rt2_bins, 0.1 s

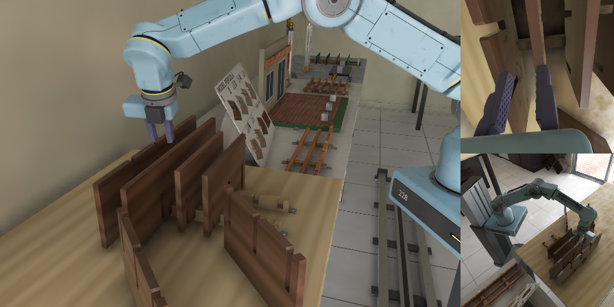R 695 -155 186, -12 -23 -97, -90 43 1, 26. Base. Camera 720 646 482, -18 -90 -39, -98 20 0

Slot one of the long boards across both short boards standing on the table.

0 133 117 127 128 128 122 161 128 128 128
